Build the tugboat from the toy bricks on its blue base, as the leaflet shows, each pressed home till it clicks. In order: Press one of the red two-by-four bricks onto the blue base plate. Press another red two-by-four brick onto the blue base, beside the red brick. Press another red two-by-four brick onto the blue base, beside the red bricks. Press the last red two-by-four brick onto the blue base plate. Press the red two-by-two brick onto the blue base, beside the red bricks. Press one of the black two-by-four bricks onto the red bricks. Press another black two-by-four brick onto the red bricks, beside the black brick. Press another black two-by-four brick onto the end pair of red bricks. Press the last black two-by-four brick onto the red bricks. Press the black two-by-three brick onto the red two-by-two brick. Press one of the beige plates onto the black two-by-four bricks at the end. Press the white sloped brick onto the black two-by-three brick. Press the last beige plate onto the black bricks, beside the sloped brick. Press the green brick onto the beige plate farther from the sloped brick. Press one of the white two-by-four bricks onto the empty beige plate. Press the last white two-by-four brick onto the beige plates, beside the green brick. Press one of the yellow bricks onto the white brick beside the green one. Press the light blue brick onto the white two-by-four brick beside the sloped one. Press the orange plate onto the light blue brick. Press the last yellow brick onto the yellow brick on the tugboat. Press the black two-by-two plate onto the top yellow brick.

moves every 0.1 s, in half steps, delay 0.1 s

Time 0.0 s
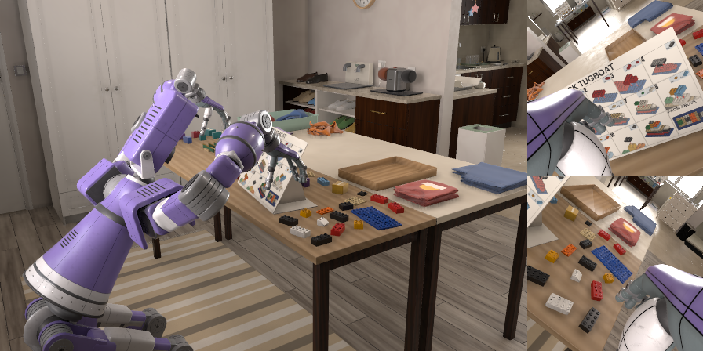C518 R510613595500600500581500559096t515488623i521606624m504606625r487607622e460595519 L452594701500600500419500441096t515512623i521394624m504394625r487393622e382593719

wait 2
R500502500 L500502500
Re502496498 Le496496503
hold
Re501490496 Le495492503
Re501490494 Le493492504
Re501486494 Le491488504
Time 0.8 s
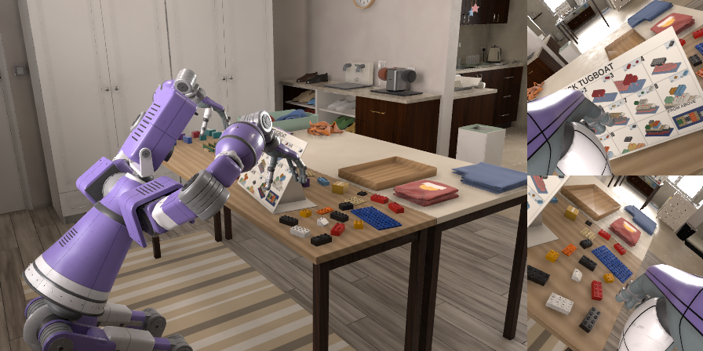C518 R510613595500600500581500559096t515488623i521606624m504606625r487607622e460593518 L452595701500600500419500441096t515512623i521394624m504394625r487393622e380591720

Re501486494 Le491488506
Re500484492 L500502502e489486506
R500502500e502484491 Le489486506
Re502484491 Le489484504
Re502482491 Le489482504
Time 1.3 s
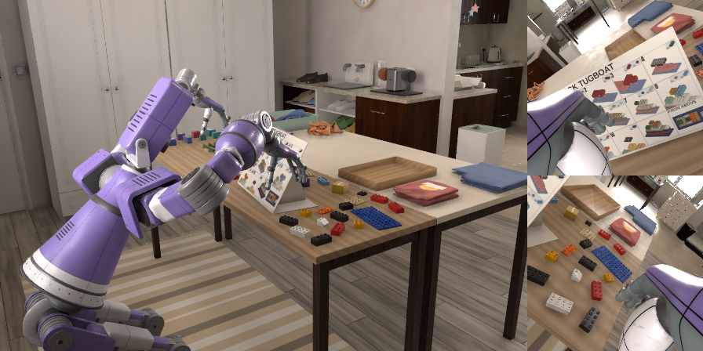C518 R510613595500600500581500559096t515488623i521606624m504606625r487607622e460589516 L452595702500600500419500441096t515512623i521394624m504394625r487393622e378587721

Re502482491 Le489480504
Re502480491 Le487480505
Re503480493 Le487478505
Re503480493 Le487478505
R500502500e503480493 Le489478504
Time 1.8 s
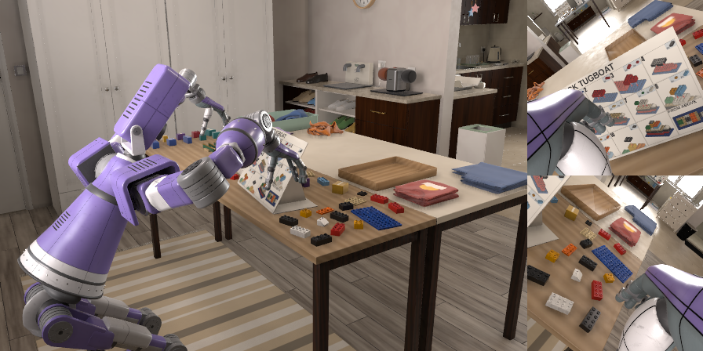C518 R510613595500600500581500559096t515488623i521606624m504606625r487607622e461584514 L452595702500600500419500441096t515512623i521394624m504394625r487393622e374582722

Re503480493 Le489478504
Re503480493 Le489476504
Re503480493 Le488476502
Re503480495 Le488476502
Re503480495 Le490478502
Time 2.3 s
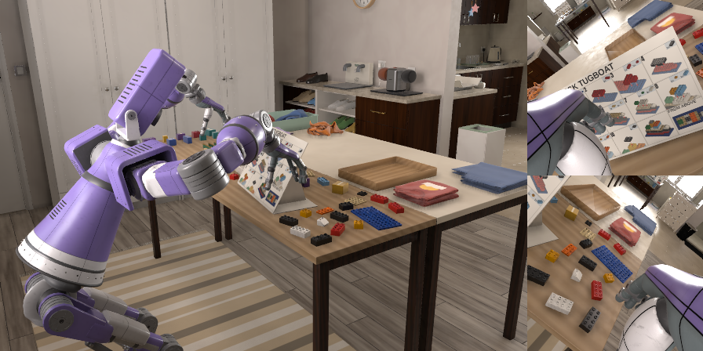C518 R510614595500600500581500559096t515488623i521606624m504606625r487607622e461578512 L452595702500600500419500442096t515512623i521394624m504394625r487393622e371576723

Re501480496 Le490476502
Re501480496 Le490476502
Re501478496 Le490474500
Re502476498 Le490474500
Re502474498 Le490474500
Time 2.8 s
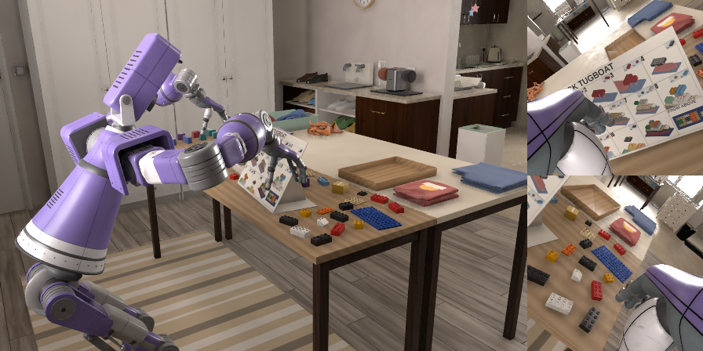C518 R510614595500600500581500559096t515488623i521606624m504606625r487607622e461573511 L452595702500600500419500442096t515512623i521394624m504394625r487393622e369569724

Re500468498 Le490472500
Re500466498 L500500498e491472498
R500500500e500468500 Le491476498
Re500470500 Le493480497
Re498468500 Le493484495
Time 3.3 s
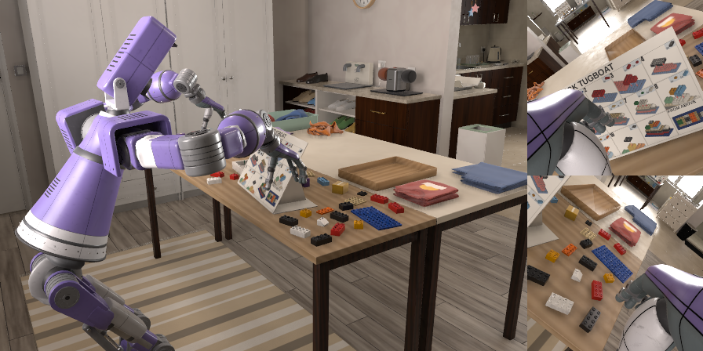C518 R510614595500600500581500559096t515488623i521606624m504606625r487607622e461564511 L452595701500600500419500441096t515512623i521394624m504394625r487393622e366563723

Re498468500 L500496500e493482497
R500498500e500474502 Le495484497
Re501474504
Re501480504
hold
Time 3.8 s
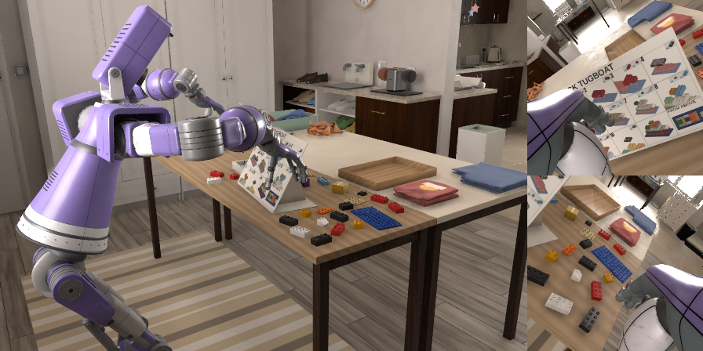C518 R510614595500600500581500559096t515488623i521606624m504606625r487607622e461557511 L452595701500600500419500442096t515512623i521394624m504394625r487393622e365559723

Re500490502 L500494500
L500498500
R500496500
hold
hold
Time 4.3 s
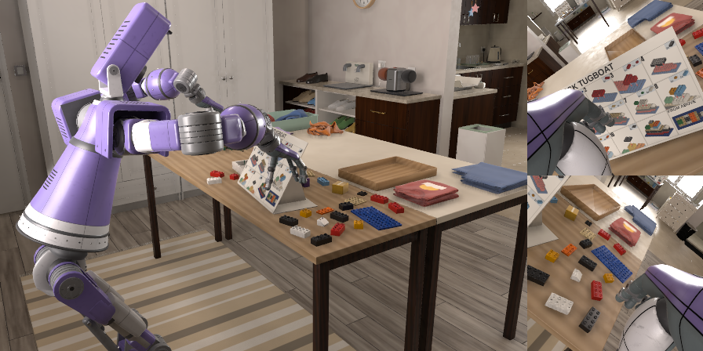C518 R510613595500600500581500559096t515488623i521606624m504606625r487607622e461556511 L452595701500600500419500441096t515512623i521394624m504394625r487393622e365558723

hold
hold
Rr500499500
Ri501500500m501500500r500482501
Ri502500500r501452490
Ri502500500m502500500r502438461
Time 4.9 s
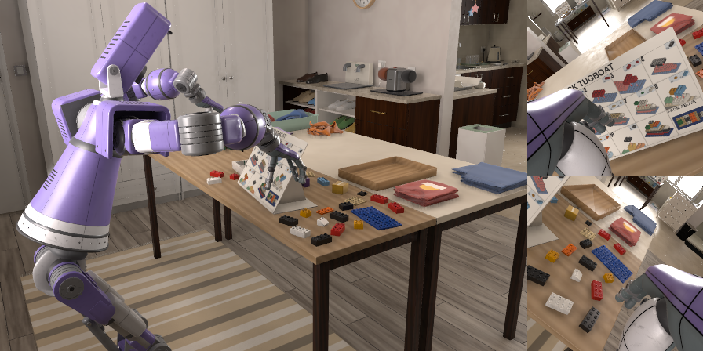C518 R510613595500600500581500559096t515488623i522605624m505606625r488583622e461556511 L452595701500600500419500441096t515512623i521394624m504394625r487393622e365558723

Rr502458450
Rr502484462
Rr501498481
Rr500500492
Rr500500496
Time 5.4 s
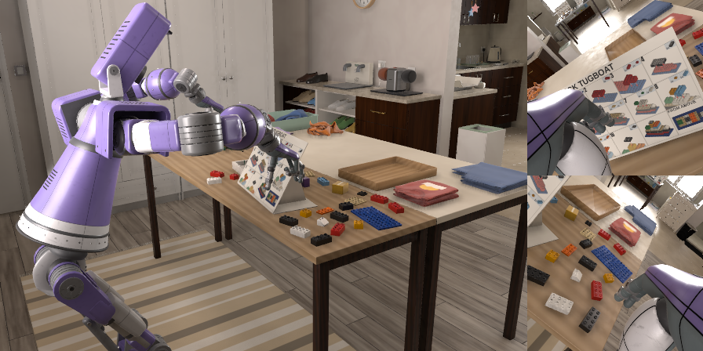C518 R510613595500600500581500559096t515488623i523606624m506606625r490540568e461556511 L452595701500600500419500441096t515512623i521394624m504394625r487393622e365558723

hold
R503504495502500502500
R507510493503502504500
R510518490505502505500e496526493
R510526490507502507500e496538493
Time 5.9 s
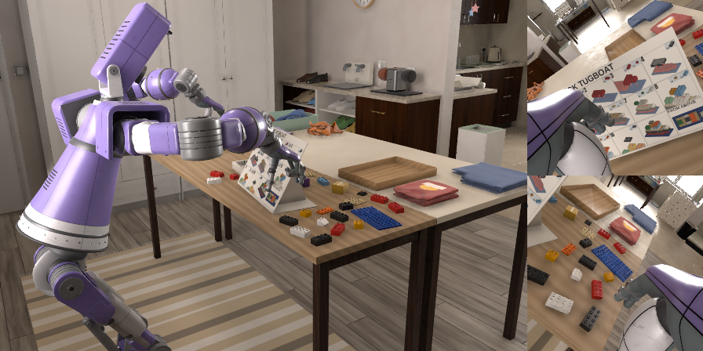C518 R511615594498600502581500558096t515488623i523606624m506606625r490540566e461559510 L452595701500600500419500441096t515512623i521394624m504394625r487393622e365558723

R509534494510500508500e496556493
R507542503510496510500e497566495
R503552516513492514500e503576505
R499558533513488514500e512582518
R493554557515482511500e519584533
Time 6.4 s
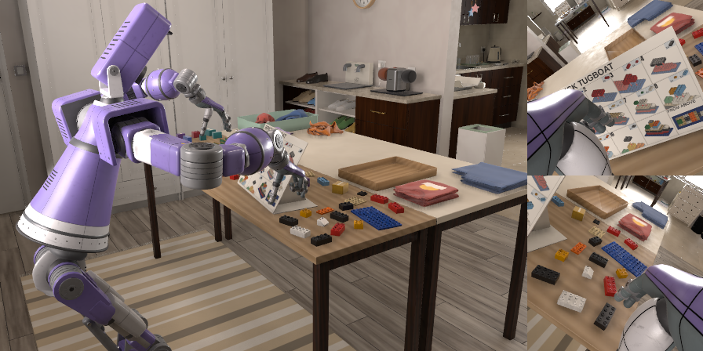C518 R512627597487598513578502562096t515488623i523606624m506606625r490540566e462578510 L452594701500600500419500441096t515512623i521394624m504394625r487393622e365558723

R483560577515476511500e524584546
R474556601515470511500e534580565
R465546619514464507500e538568578
R456536634513458502500e543556591
R447522641509454496500e545540601
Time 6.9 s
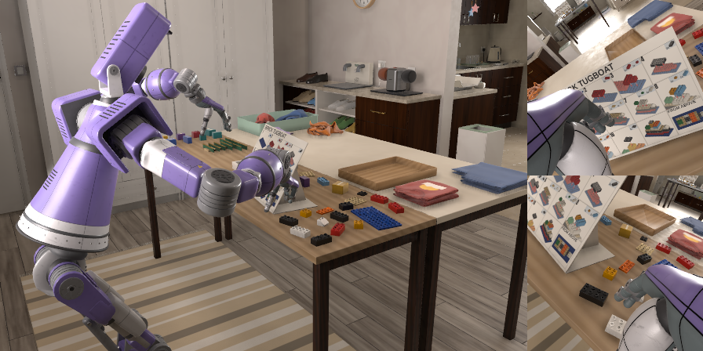C518 R504640625474595518556499583096t515488623i523606624m506606625r490540566e470597528 L452594701500600500419500441096t515512623i521394624m504394625r487393622e365558723

R441512641507450493500e545524609
R438502637504448489500e542506614
R438496625501450484500e537492611
R439492613500452480500e532480606
R444490597498456478500e526470597
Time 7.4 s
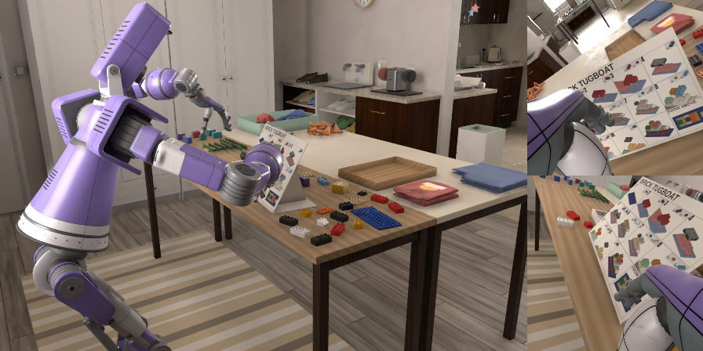C518 R488641658479597509513494599096t515488623i523606624m506606625r490540566e481598558 L452595701500600500419500441096t515512623i521394624m504394625r487393622e365558723

R453486581498460478500e518464588
R462488563496466478500e511464575
R470490551496470480500e507464562
R477492539496476482500e504470550
R487494525497484486500e503478532
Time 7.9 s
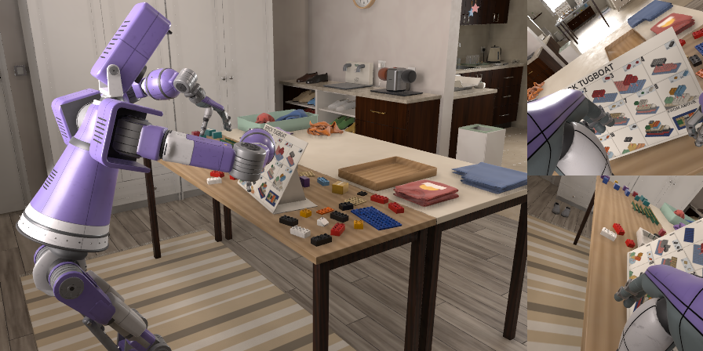C518 R479639675496600501482499598096t515488623i523606624m506606625r490540566e484589577 L452595701500600500419500441096t515512623i521394624m504394625r487393622e365558723

R493496514498492492500e502486518
hold
hold
R500500500500500500500
hold
R500500500t500502500i500495501m500498500 L498500502
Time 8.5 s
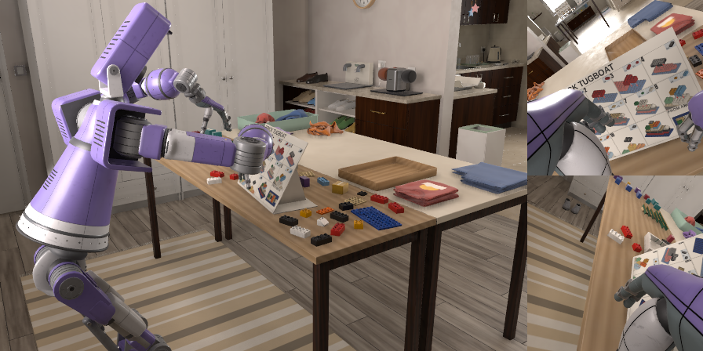C518 R478638676500600500478500597096t515488623i523606624m506606625r490540566e484587580 L452594701500600500419500442096t515512623i521394624m504394625r487393622e365558723

R500512500t500507501i500492501m500493500 L488506511500498500500
R500526500t500509501i500493501m500488500 L474514522500496500500
R500540500t500507501i501495500m500495500 L455524538500488500500
R500548500t500505500i501496500m500495500 L439532553500478500500
R498548500t500502501i500499500m500498500 L425540564500468500500
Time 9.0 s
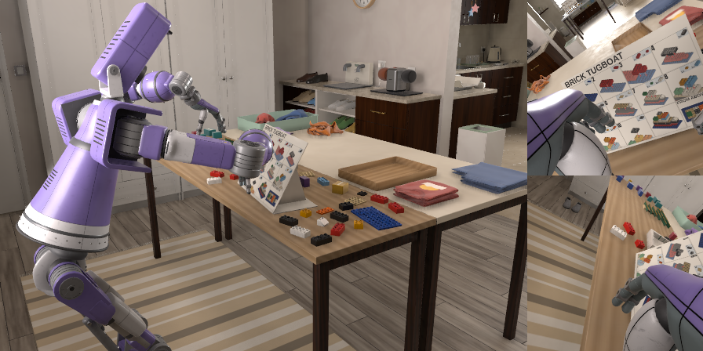C518 R479646676500600500478500598083t515498624i524595625m506597625r490540566e483591580 L443599709500600500424500435096t515512623i521394624m504394625r487393622e355562724

R498542500t500511501i499495501m500492500r500500498 L415544575500458500500e418518498
R498526500t500501500i499500500m501500500r500500499 L412546577500454500500e421516494
Rt500508500i500496500m500497500r500500499e500500500 L410546578500454502500e422518489
Rt500496499i501501499m500502500r500500501 L409546576500454502500e428520486
L413544575500454500500e433514483
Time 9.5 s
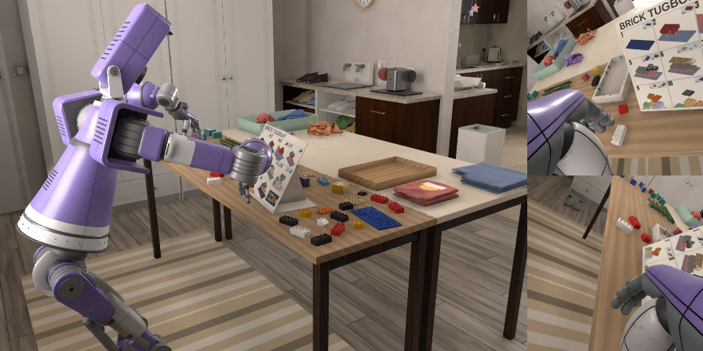C518 R478651677500600500478500598072t515505625i523592626m506592625r490540565e482593580 L420611729501600500456500410096t515512623i521394624m504394625r487393622e334567722

R500504498500498500500 L410550578500454502500
Ri500501500 L410548580500454502500
L410548580500454500500
L412546577500454500500
L412546577502454502500
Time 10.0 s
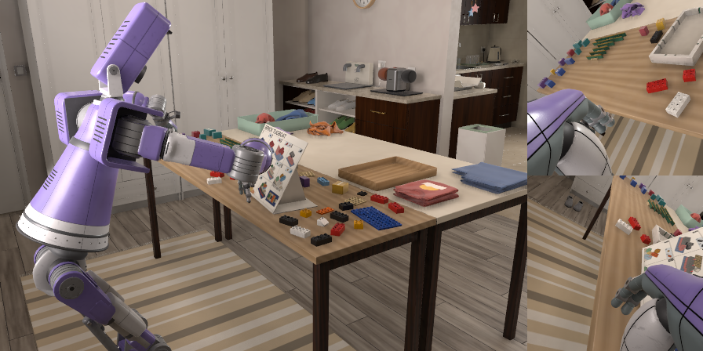C518 R478652676500600500477500597078t515500624i524594625m506593625r490540566e482594580 L396624750501600499498499400096t515512623i521394624m504394625r487393622e319570717

L411546575502454502500
L410548578500454500500
L412546577500454500500
L410546578500454502500
L412546577502454502500
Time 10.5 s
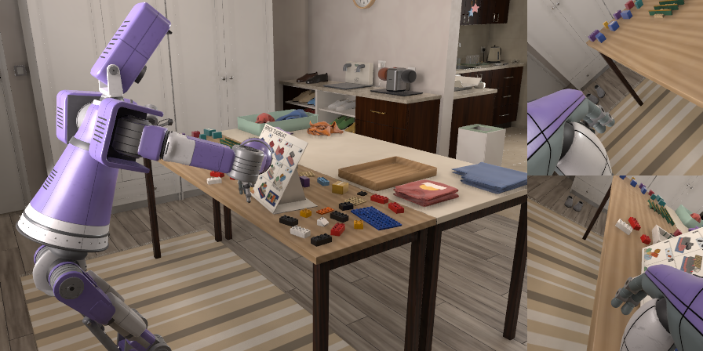C518 R478652676500600500477500597078t515500624i524594625m506593625r490540566e482594580 L372636771500600499539499408096t515512623i521394624m504394625r487393622e315571715

L410548580502454500500
L412546577502456500500
L419542572502460500500
L426538566502466502500e534510516
L443530552502478502500e534506516
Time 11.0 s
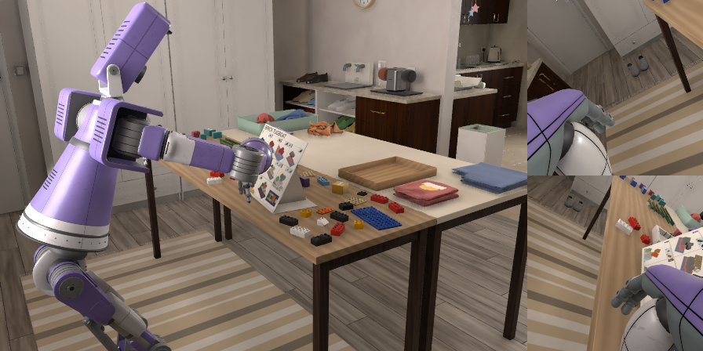C518 R478652676500600500477500597078t515500624i524594625m506593625r490540566e482594580 L349648790500600499571499429096t515512623i521394624m504394625r487393622e321574718

L457520541502490500500
L476512523
L491506508
hold
hold
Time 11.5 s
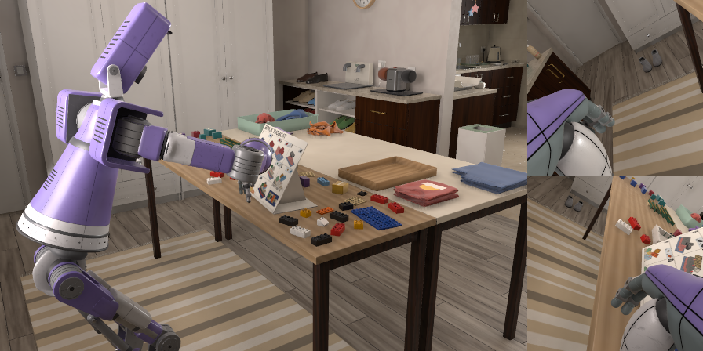C518 R478652676500600500477500597078t515500624i524594625m506593625r490540566e482594580 L343651796500600500574500432096t515512623i521394624m504394625r487393622e324575719

B501500502
L500500500500498500500 B507500509
R500500502 B516500521
B525500534
B534500546
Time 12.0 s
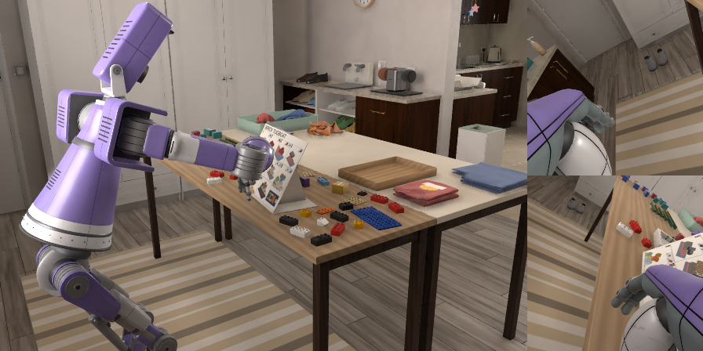C518 R478651686500600500472500596078t515500624i524594625m506593625r490540566e488594590 L337651797500600500578500437096t515512623i521394624m504394625r487393622e322575720

B542500556
L500500502 B548501565
B552502571
B555502575
B557502578
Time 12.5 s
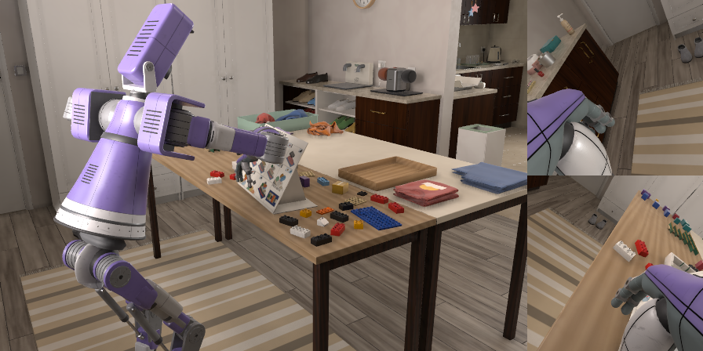C518 R474652726500600500450500586078t515500624i524594625m506593625r490540566e506594635 L310651801500600500591500458096t515512623i521394624m504394625r487393622e314575722

B558502579
B556502576
B553502573
B550502568
B543501560
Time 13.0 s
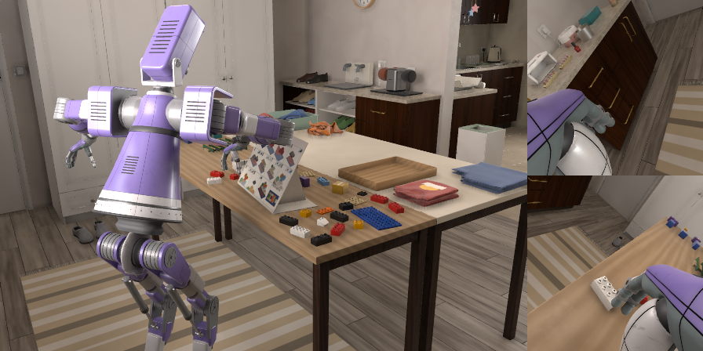C518 R457652769500600500428500569078t515500624i524594625m506594625r490540566e512594691 L279651796500600500599500484096t515512623i521394624m504394625r487393622e304575721

B537501551
B528500539
B520500527
B511500515
hold
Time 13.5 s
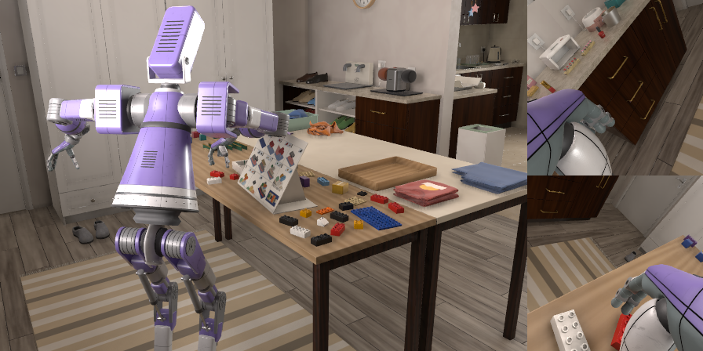C518 R444652788500600500419500559078t515500624i524594625m506594625r490540566e509594717 L264651791500600500600500497096t515512623i521394624m504394625r487393622e299575720

hold
hold
hold
hold
R495502517
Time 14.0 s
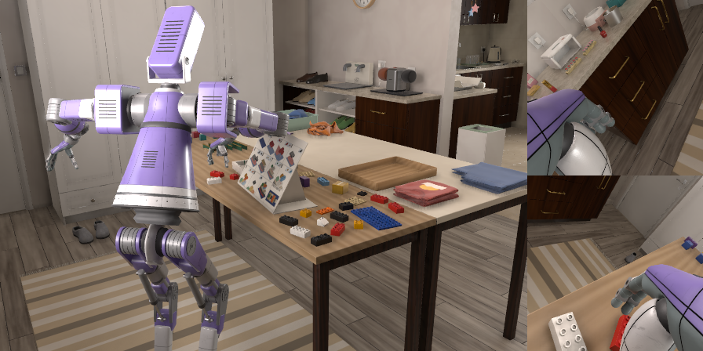C518 R444652788500600500419500559078t515500624i524594625m506594625r490540566e510594717 L264651791500600500600500497096t515512623i521394624m504394625r487393622e300575720

R491502535
R487504554500502500500
R483508567
R482522571500502500500
R485534564
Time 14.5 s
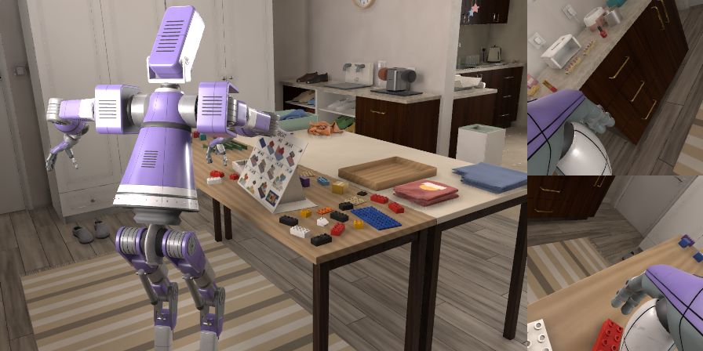C518 R441654802500600500420500560078t515500624i524594625m506594625r490540566e496595726 L264651791500600500600500497096t515512623i521394624m504394625r487393622e300575720

R490542539
R495540517
R501528504
hold
hold
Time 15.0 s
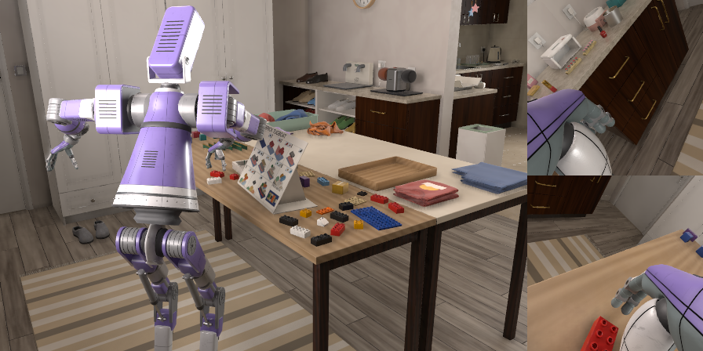C518 R439662807500600500420500560078t515500624i524594625m506594625r490540566e487599728 L264651791500600500600500497096t515512623i521394624m504394625r487393622e300575720

hold
R502514498500502500500
R502526498
R502530498
R500526500
R500516500
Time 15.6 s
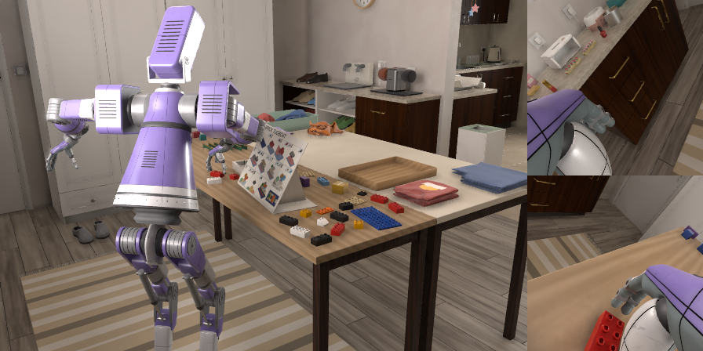C518 R440667807500600500421500561078t515500624i524594625m506594625r490540566e485601728 L264651791500600500600500497096t515512623i521394624m504394625r487393622e300575720

hold
hold
R500500500t500503500i500496500m500497500
Rt500509500i500491500m500492500
Rt500512500i500487500m500488500
Rt500503500i500499500m500496500
